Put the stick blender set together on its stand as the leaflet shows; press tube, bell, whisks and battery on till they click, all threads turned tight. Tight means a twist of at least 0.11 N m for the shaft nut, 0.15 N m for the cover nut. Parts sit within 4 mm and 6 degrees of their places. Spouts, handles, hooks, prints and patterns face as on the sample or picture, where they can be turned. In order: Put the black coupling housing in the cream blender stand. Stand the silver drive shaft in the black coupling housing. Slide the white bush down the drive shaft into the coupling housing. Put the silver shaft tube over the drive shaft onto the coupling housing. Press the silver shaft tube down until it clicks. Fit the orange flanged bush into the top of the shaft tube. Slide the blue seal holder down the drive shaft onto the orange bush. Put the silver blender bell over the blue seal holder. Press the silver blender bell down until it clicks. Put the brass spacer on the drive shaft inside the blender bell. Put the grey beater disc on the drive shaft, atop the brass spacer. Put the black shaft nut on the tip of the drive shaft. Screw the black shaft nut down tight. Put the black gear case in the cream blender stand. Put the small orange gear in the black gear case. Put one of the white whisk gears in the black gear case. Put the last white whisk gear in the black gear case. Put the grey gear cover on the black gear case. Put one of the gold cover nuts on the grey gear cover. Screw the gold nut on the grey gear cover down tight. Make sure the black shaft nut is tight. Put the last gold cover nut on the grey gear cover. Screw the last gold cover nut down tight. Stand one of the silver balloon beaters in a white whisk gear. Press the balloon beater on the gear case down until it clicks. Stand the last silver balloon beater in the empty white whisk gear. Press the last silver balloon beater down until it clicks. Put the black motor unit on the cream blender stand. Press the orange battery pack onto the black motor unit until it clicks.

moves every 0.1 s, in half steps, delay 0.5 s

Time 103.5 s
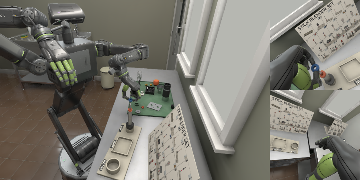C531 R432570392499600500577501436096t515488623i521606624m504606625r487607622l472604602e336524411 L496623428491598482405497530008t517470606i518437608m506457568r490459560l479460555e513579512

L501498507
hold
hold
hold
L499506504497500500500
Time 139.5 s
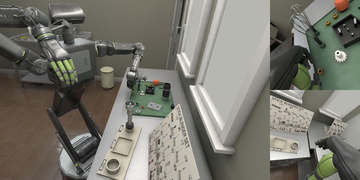C531 R432570392499600500577501436096t515488623i521606624m504606625r487607622l472604602e336524411 L500671534499600500499500400015t517474606i517432607m506456574r490460566l478461560e508593574

L499498499
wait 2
L497512500501500499500
L496526499
L497532497
L499528499
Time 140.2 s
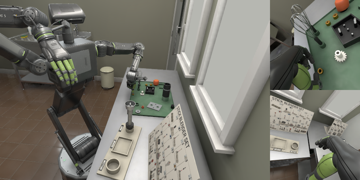C531 R432570392499600500577501436096t515488623i521606624m504606625r487607622l472604602e336524411 L500671533499600500499500400015t517474606i517432607m506456574r490460566l478461560e508593574

L499520501
L497514503
L499510501
L500508500
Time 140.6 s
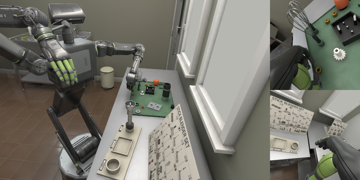C531 R432570392499600500577501436096t515488623i521606624m504606625r487607622l472604602e336524411 L499676533500600501499501400015t517474606i517432607m506456574r490460566l478461560e509595571

L499506499
Li500499501
Lt501496501i500504501
hold
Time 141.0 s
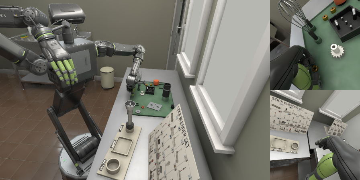C531 R432570392499600500577501436096t515488623i521606624m504606625r487607622l472604602e336524411 L499680533500600501499501400015t517474606i517433607m506456574r490460566l478461560e509597570

hold
Lt500497501i500504501
hold
Lt500502501i500504501
L500506503t500504501i500504501
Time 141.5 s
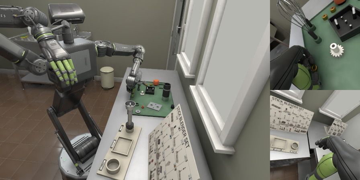C531 R432570392499600500577501436096t515488623i521606624m504606625r487607622l472604602e336524411 L499680533500600500499500400012t517473606i518434607m506456574r490460566l478461560e509597570

hold
Li500504501
Lt500500501i500500501
Lt500497499i500501499m500500499r500500499l501500499
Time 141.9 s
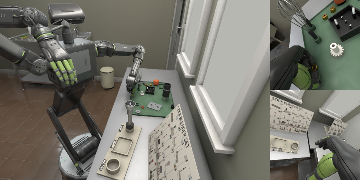C531 R432570392499600500577501436096t515488623i521606624m504606625r487607622l472604602e336524411 L499680533500600500499500400007t517469606i518438607m506456574r490460566l478461560e509597570

Lm500500497r500500497l501500497
Li500502500
Lt500499500m500500497r500500497
Lm500500497r500500497l500500498
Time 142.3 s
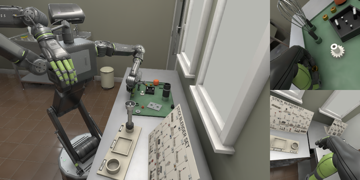C531 R432570392499600500577501436096t515488623i521606624m504606625r487607622l472604602e336524411 L499680533500600501499501400008t517472606i518441607m506456574r490460566l478461560e509597570

hold
Lm500500497r500499498l500499498
L500500500
L500492500
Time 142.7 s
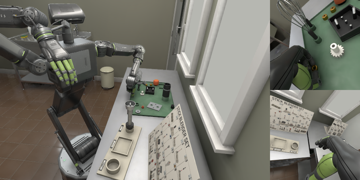C531 R432570392499600500577501436096t515488623i521606624m504606625r487607622l472604602e336524411 L499680533500600501499501400006t517470605i518440606m506456571r490460563l479461557e509597570

L500484500t500499500i500503500m500500499r499499499l500499499
L499480501i501504499
L499476501
L503470503500498500500t500498499i501504498r500499499
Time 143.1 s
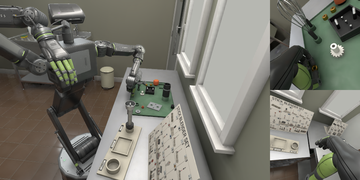C531 R432570392499600500577501436096t515488623i521606624m504606625r487607622l472604602e336524411 L499680533500600501499501400006t517470606i518440607m506456567r490459560l479460555e509597570

L520462491500490500500
L542456472500476500500
L551452449500468500500
L544448431500464500500e524484448
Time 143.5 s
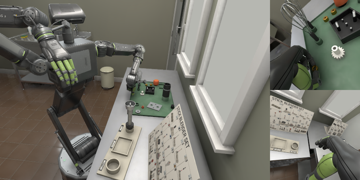C531 R432570392499600500577501436096t515488623i521606624m504606625r487607622l472604602e336524411 L500676533500600500499500400006t517470606i518441608m506456567r490459559l478459554e509595572

L531446421501464499500e528474429
L522448415500464497500e525472426
L514450412499464499500e521466425
L508448412499464499500e517470424
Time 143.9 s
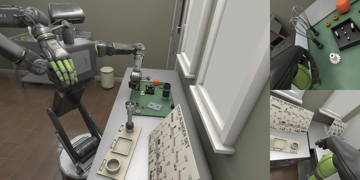C531 R432569392499600500577501436096t515488623i521606624m504606625r487607622l472604602e336524411 L507667527500600501514501401006t518469606i518440608m506456567r490458559l478459554e510592569

L505448412501464499500e512478425
L500452412500464500500e505468424
L494452410499464499500e503466421
L491454410500464497500e498482428
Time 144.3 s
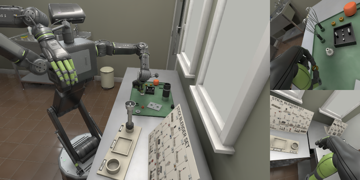C531 R432570392499600500577501436096t515488623i521606624m504606625r487607622l472604602e336524411 L513656509500600501541501409006t518469606i518440608m506456567r490458559l478459554e516586553

L486454410499464499500e496488428
L481458411500464500500e490486434
L480456412500464500500
L476458414499464499500
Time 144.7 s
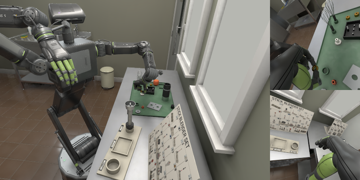C531 R432570392499600500577501436096t515488623i521606624m504606625r487607622l472604602e336524411 L513646489500600502564502423006t518469606i518440608m506456567r490458559l478459554e517580537

L471458412499464499500
L469462412500464500500e479488436
L467464411500464500500e474486435
L466464412499464499500
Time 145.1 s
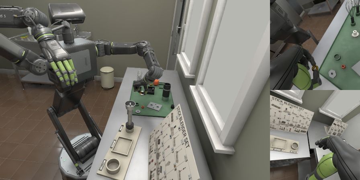C531 R432570392499600500577501436096t515488623i521606624m504606625r487607622l472604602e336525411 L510637469500600504583502444006t518469606i518440608m506456567r490458559l478459554e515577521

L464468417499464499500
L464474422499466499500
L469484435500472500500
L477496455500480500500
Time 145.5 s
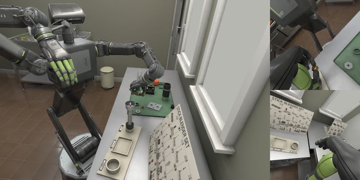C531 R432570392499600500577501436096t515488623i521606624m504606625r487607622l472604602e336524411 L503628449500600505595502469006t518469606i518440608m506456567r490458559l478459554e511574507

L487500476497490500500
L494500494497496500500
hold
hold
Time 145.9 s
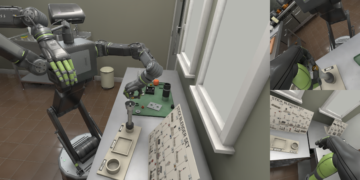C531 R432570391499600500577501436096t515488623i521606624m504606625r487607622l472604602e336524411 L496623431499600505600501493006t518469606i518440608m506456567r490458559l478459554e505574496

hold
L500498503
L500500503
L501508504501500501500
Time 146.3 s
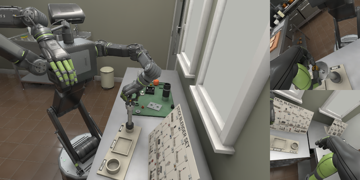C531 R432570392499600500577501436096t515488623i521606624m504606625r487607622l472604602e336524411 L494623428499600505600501499006t518469606i518440608m506456567r490458559l478459554e504574494

L503514506
L504514504
L501510504
L499508504
L499508504
